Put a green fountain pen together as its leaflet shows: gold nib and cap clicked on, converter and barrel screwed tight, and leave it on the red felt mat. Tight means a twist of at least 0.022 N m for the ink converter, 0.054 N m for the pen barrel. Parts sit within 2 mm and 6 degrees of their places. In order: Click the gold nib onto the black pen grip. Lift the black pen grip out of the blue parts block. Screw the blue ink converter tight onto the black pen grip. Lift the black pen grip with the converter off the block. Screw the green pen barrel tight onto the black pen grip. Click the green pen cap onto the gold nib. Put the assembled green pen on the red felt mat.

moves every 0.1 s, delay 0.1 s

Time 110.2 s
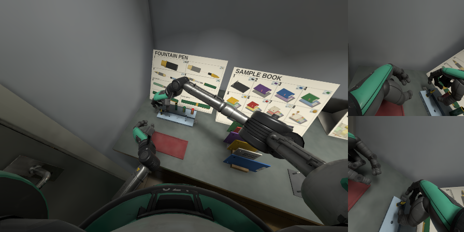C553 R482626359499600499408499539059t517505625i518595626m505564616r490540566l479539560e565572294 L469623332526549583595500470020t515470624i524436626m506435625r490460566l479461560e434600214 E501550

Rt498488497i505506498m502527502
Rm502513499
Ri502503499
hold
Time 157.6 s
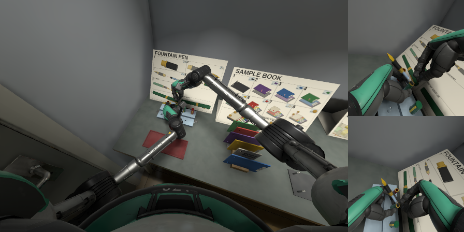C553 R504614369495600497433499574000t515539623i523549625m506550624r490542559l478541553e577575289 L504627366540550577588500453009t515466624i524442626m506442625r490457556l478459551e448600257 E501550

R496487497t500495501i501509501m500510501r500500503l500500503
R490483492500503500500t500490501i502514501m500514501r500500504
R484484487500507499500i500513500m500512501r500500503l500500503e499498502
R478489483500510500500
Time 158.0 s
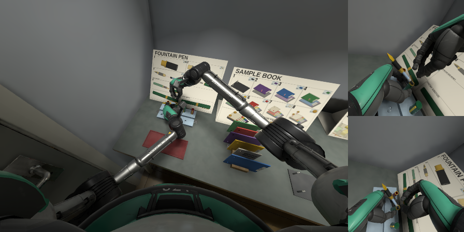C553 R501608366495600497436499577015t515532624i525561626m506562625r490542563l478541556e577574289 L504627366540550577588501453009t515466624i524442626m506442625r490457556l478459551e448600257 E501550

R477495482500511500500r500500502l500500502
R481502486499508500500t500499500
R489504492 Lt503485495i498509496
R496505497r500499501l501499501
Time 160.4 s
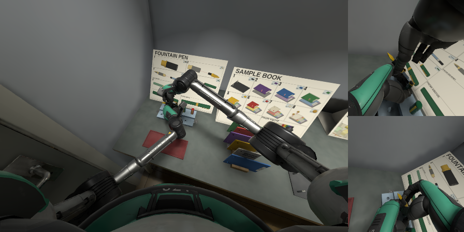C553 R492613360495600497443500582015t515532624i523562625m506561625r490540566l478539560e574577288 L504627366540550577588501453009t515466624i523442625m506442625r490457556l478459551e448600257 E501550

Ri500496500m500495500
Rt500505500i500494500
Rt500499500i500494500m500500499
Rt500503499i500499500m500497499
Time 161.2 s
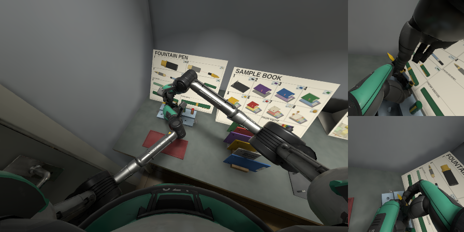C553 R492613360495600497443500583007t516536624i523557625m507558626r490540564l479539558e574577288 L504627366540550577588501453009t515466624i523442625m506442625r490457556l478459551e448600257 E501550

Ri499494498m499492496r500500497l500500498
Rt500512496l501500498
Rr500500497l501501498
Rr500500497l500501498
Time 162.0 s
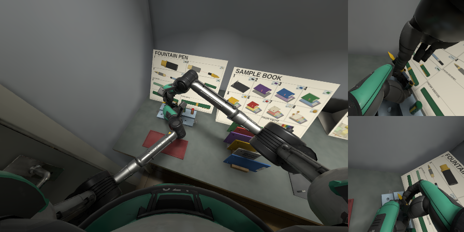C553 R493613360490599497445497584006t516536624i524557625m506557626r490540558l479540553e576579286 L504627366540550577588500453009t515466624i523442625m506442625r490457556l478459551e448600257 E501550

R507494502500507517500
R508495502499508518500r499501499
R508495503499509517500
R508495503499509517500
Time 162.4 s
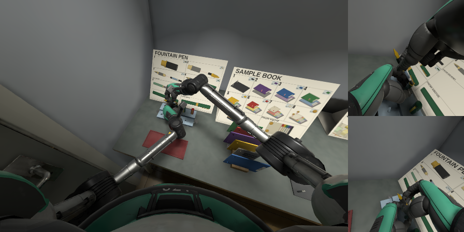C553 R495610361467594498456486589006t516536624i524557625m506558626r490541557l478541552e580583280 L504627366540550577588501453009t515466624i523442625m506442625r490457556l478459551e448600257 E501550

R508496503498509517500r500502499
R509497503498509517500
R508497503497510517500 Lt501486495i499509497m499506497
R508498503497511516500
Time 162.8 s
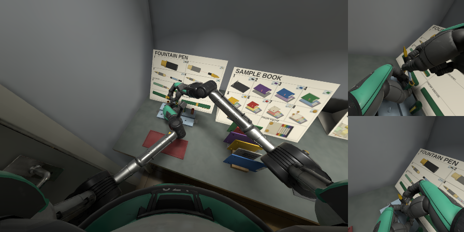C553 R498608363446584501472480594006t516536624i524557625m506558626r490543556l478541551e583587273 L504627366540550577588501453009t515466624i523442625m506442625r490457556l478459551e448600257 E501550

R508498503496511516500
R508498503496511515500
R508499503495511515500
R508500503495511515500
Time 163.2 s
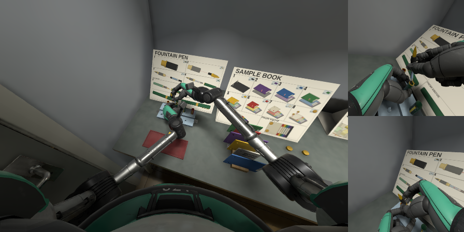C553 R501607364430571506491482598006t516536624i524557625m506558626r490543556l478541551e583591266 L504627366540550577588501453009t515466624i524442625m505442625r490457556l478459551e448600257 E501550

R508500503494512514500
R508500503494512514500
R507501503494511513500
R506503503494510512500
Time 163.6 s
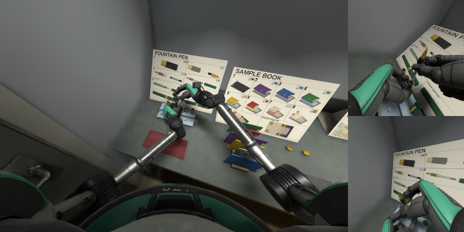C553 R504606366418556514510491599006t516536624i524557625m506558626r490543556l478541551e580595260 L504627366540550577588501453009t515466624i524442625m505442625r490457556l478459551e448600257 E501550

R505504502495508509500
R502505501
R501504501
R500503500
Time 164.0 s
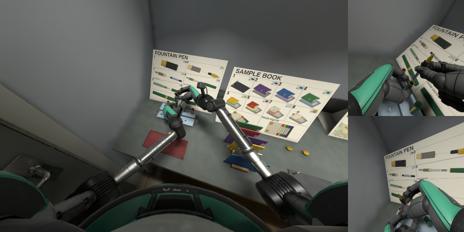C553 R505608367414548518520498598006t516536624i524557625m506558626r490543556l478541551e578597258 L504627366540550577588501453009t515466624i524442625m505442625r490457556l478459551e448600257 E501550

hold
hold
hold
hold
hold
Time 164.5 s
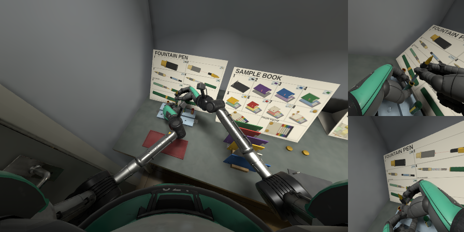C553 R505609367414549518519498598006t516536624i524557625m506558626r490543556l478541551e578597258 L504627366540550577588501453009t515466624i524442625m505442625r490457556l478459551e448600257 E501550

hold
R500502500t499512496
R501505500
R501508500
R501511500
R500515500
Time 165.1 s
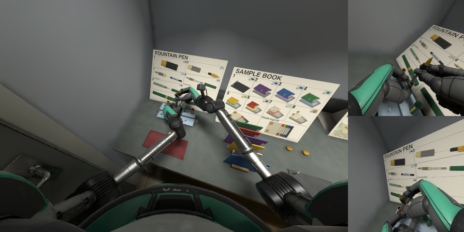C553 R506611367414549518519498598006t516536624i524556625m506558626r490543556l478541551e578597258 L504627366540550577588501453009t515466624i524442625m505442625r490457556l478459551e448600257 E501550

R500512500500501500500
R500510500
R500509500
R499506500
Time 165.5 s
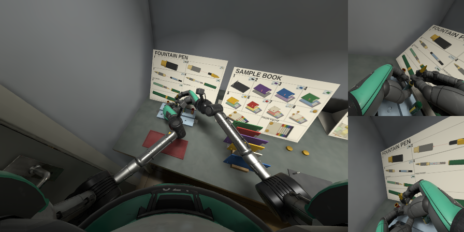C553 R506616367415549519520498598006t516536624i524556625m506558626r490543556l478541551e577597257 L504627366540550577588501453009t515466624i524442625m505442625r490457556l478459551e448600257 E501550

R499504500
R500503500
R500502500
hold
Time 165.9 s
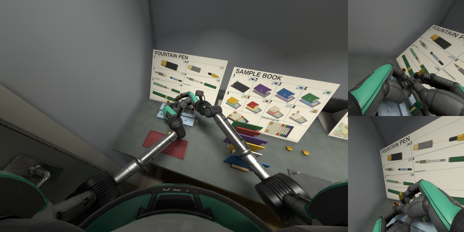C553 R506618367415549519520498598006t516536624i524556625m506558626r490543556l478541551e577597257 L504627366540550577588501453009t515466624i524442625m505442625r490457556l478459551e448600257 E501550

Lt502486496i498510497m500505498
hold
hold
hold
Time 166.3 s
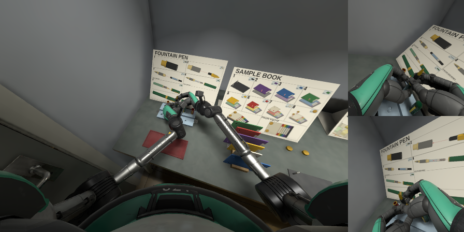C553 R506618367415549519520498598006t515536624i524556625m506558626r490543556l478541551e577597257 L504627366540550577588501453009t515466624i523442626m506442625r490457556l478459551e448600257 E501550

Rt499509497i499496498m500494497
Rt500503499i500499499m500498499
Rt500499500i500501500m500501500
Rt500499500i500502500
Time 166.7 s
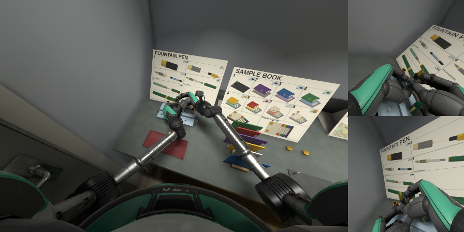C553 R505618367415549519520498598008t515535624i524557625m506558626r490543556l478541551e577597257 L504627366540550577588501453009t514466624i523442626m506442625r490457556l478459551e448600257 E501550

Rt500499500i500502500m500502500
Rt500498500i500503500m500502500
Rt500494500i500506501m500506500r500499501l500499501
Rt500494500m500506500r500499502l500499504
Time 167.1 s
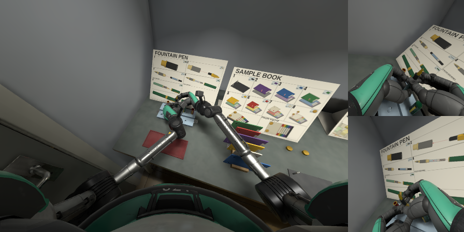C553 R505618367415549519520498598012t515533624i524560625m506561626r490543556l478541551e577597257 L504627366540550577588501453009t514466624i523442626m506442625r490457556l478459551e448600257 E501550

Rt500496500i500504500r500498506l500499503
Ri500502500m500501500r500499504l501499506
R500500500500499499500r500499507
R500498500500497495500r500499505l501499504
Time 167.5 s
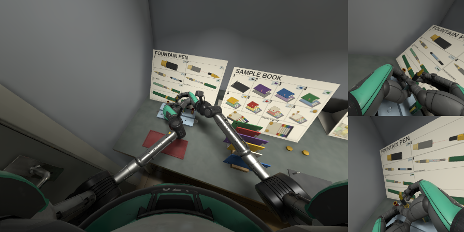C553 R505618367415549518520498598022t515529624i524565625m506565626r490541562l479539557e577597257 L504627366540550577588501453009t514466624i523442626m506442625r490457556l478459551e448600257 E501550

R500496500501494490500l500500502
R499494501502491483500
R499494502503488478500r500500501
R498493502503486475500
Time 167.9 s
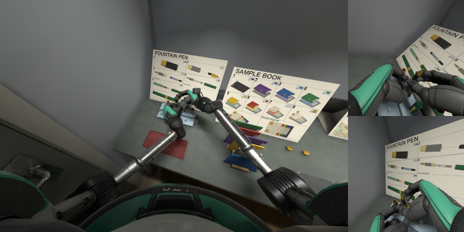C553 R505617367423562512510493599022t515528624i524565626m506565626r490540565l478539559e579595261 L504627366540550577588501453009t514466624i523442626m506442625r490457556l478459551e448600257 E501550

R498494501502486475500
R497494501502486475500e505481527
R497495501502486475500e503481527
R497496501503486475500e499481526
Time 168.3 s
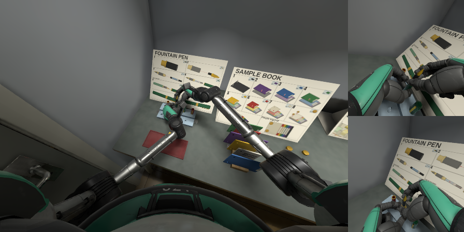C553 R505615367451587501484490598022t515528624i524565626m506565626r490540566l478539559e582587274 L504627366540550577588501453009t514466624i523442626m506442625r490457556l478459551e448600257 E501550

R496497500503486475500
R495497500503486475500
R496499500503487476500 Lt503485495m500504498
R497499500502489480500
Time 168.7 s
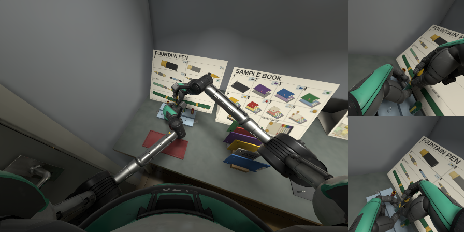C553 R504615367484599499462495593022t515528624i524565626m506565626r490540566l478539559e579580283 L504627366540550577588501453009t515466624i523442626m506442625r490457556l478459551e448600257 E501550

R498499500501492485500
R499499500501495491500
R499499499501498496500
hold
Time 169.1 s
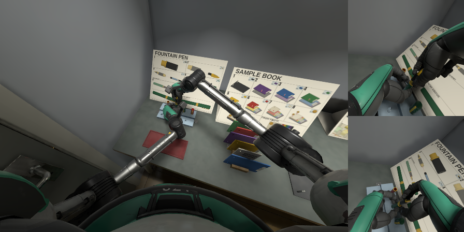C553 R504615367499600500455499589022t515528624i524565626m506565626r490540566l478539559e577578286 L504627366540550577588501453009t515466624i523442626m506442625r490457556l478459551e448600257 E501550

R499500500500500500500
R499500500
hold
hold
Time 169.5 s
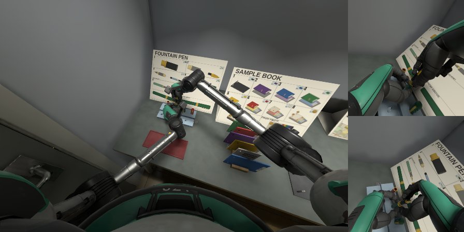C553 R504615367499600500455499589022t515528624i524565626m506565626r490540566l478539559e577578287 L504627366540550577588501453009t515466624i523442626m506442625r490457556l478459551e448600257 E501550

hold
Rt500505500i500495500m500494500
R500500500
Rt500505500i500494500m500494499
Rt500505500i500494500m500493499
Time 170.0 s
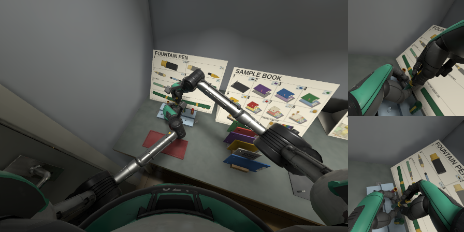C553 R504615367499600500455499589012t515533624i524560626m506560626r490540566l478539559e577578287 L504627366540550577588501453009t515466624i523442626m506442625r490457556l478459551e448600257 E501550

Rt500504500i500494500 Lt502486496i498511496m500504499
Rt500504500i500494500m500495500
Rt499500500i500498500
Rt500507498i499496499m500498499r500500499
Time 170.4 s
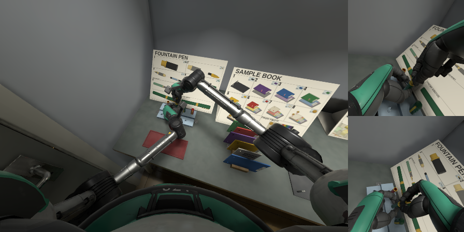C553 R504615367499600500455499589005t515535625i524555626m507555626r490540566l478539559e577578287 L504627366540550577588501453009t515466625i523443626m506442625r490457556l478459551e448600257 E501550

Rt501514495i498494497m499495497r500500497l501500498
Rt502519493i498492496m499493496
Rr500500497l501500497
Ri498491496m500492496r500500497
